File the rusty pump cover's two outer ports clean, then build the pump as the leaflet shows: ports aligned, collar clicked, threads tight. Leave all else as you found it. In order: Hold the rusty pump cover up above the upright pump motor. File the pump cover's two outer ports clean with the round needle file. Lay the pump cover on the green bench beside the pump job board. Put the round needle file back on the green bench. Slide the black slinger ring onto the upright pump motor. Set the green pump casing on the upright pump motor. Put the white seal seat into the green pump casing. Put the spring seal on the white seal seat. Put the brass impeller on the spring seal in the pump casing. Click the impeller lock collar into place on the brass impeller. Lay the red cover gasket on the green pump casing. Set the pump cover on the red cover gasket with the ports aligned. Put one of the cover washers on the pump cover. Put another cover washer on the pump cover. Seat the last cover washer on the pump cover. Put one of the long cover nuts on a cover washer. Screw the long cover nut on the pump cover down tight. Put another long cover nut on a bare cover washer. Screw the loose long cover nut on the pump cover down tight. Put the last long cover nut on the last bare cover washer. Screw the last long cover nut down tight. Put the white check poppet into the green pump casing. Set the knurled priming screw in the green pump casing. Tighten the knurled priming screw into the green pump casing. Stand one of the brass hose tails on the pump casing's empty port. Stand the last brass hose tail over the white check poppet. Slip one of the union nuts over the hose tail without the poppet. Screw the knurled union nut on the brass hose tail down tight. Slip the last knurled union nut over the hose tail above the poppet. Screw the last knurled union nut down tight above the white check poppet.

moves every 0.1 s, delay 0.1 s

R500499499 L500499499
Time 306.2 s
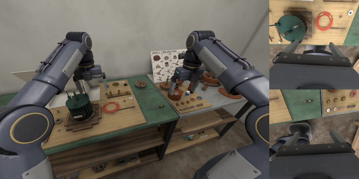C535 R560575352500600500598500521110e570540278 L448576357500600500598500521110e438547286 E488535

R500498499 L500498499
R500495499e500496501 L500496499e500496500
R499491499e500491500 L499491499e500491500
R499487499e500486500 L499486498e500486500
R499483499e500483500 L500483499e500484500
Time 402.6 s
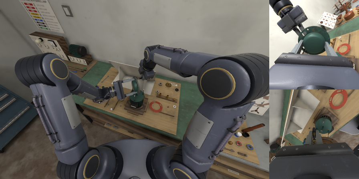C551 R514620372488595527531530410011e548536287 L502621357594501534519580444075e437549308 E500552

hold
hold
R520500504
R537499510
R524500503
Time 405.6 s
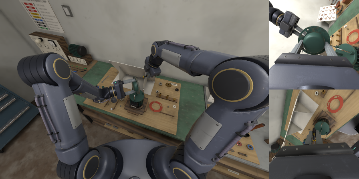C551 R524614371487595527531530410011e553535283 L502621357594501533506598480075e438548308 E500552

R475497483 L498498499509499502500
R475497486 L498498500509499503500
R504498498 L500498501508499503500
R530498507 L501497501508499502500
R521499500 L501497501508499502500
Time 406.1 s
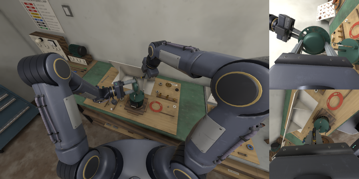C551 R523613369487595527532530410011e555534282 L503621357594501534500600495075e439548308 E500552

R494499488 L500498500509500502500
R474498482 L499498499509500502500
R476498486 L499498500508499502500e504499501
R504499498 L500498501508499503500
R530499506 L501498501508499503500
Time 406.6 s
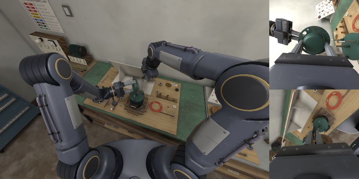C551 R522612367487595527532530410011e555533280 L503621357594501534494599513075e440548308 E500552

R521499500 L501498501508499502500
R493499488 L500498499508500502500
R474499483 L498498499508500502500
R476498486 L498498500508499502500
R504499497 L500498501508499502500
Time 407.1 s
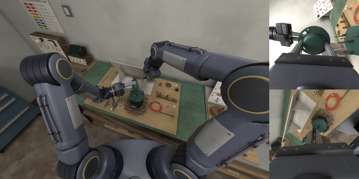C551 R519612364488595528531530410011e555533278 L502621357594501533490596527075e440548308 E500552

R530500506 L501498501508499503500
R521500500 L501498501508499503500
R494500487 L500498499508499502500
R475499482 L498499499508499502500
R476499486 L499498500508499502500
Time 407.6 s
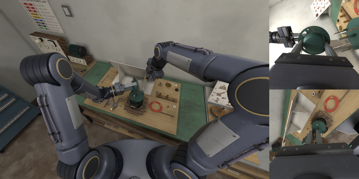C551 R522611362487595528531530410011e557533276 L502621357594501534484589542075e440548308 E500552

R503500498 L500498501508499502500
R529500506 L501498501507499502500
R521500499 L501498500507500502500
R494501487 L500498499508500503500
R475500482 L498498499509499502500e504500501
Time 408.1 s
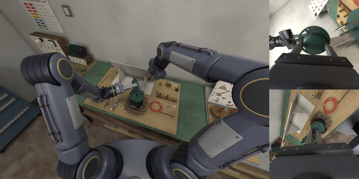C551 R525612361487595527531530410011e559533275 L502621357594501534479581555075e440548308 E500552

R476500487 L498498500508499502500
R504501498 L500499501508499502500
R530501506 L501498502508499503500
R522502500 L501498501508500502500
R493502487 L500498499508500502500
